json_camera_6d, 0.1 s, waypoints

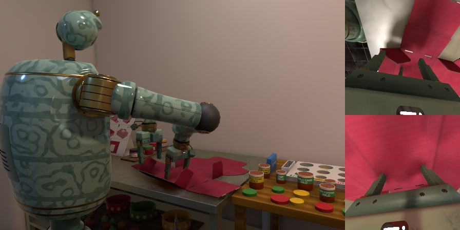R 16 245 1220, -14 94 32, -74 11 -66, 95. L -95 186 1232, 3 99 11, 73 -10 68, 88. Base. Camera 1273, -4 -99 -12
{"right": {"position": [0.016, 0.245, 1.220], "rotation": [0.655, 0.326, -0.682, -0.743, 0.112, -0.660], "gripper": 0.095}, "left": {"position": [-0.095, 0.186, 1.232], "rotation": [-0.683, -0.055, 0.728, 0.729, -0.096, 0.677], "gripper": 0.088}, "base": [0.000, 0.000, 0.000]}

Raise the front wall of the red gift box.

{"right": {"position": [0.014, 0.254, 1.221], "rotation": [0.657, 0.324, -0.680, -0.739, 0.100, -0.666], "gripper": 0.096}, "left": {"position": [-0.064, 0.180, 1.262], "rotation": [-0.697, -0.056, 0.715, 0.716, -0.110, 0.689], "gripper": 0.086}, "base": [0.000, 0.000, 0.000]}
